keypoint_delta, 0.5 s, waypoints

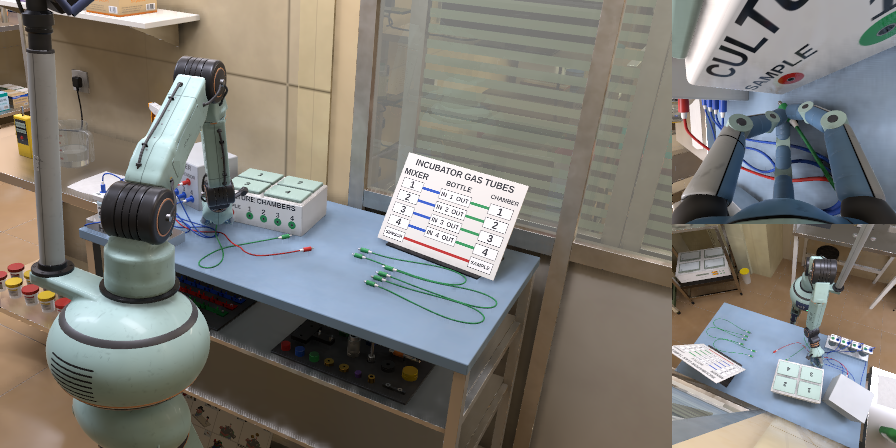R -318 877 1910, -16 65 74, 13 76 -64, 2, tips 0 -4 144, 11 4 145, -10 4 146. Base. Camera 897, 2 42 91, 100 -5 0

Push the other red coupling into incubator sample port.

R527461439439503473445496481t500503498i491497496m510496495
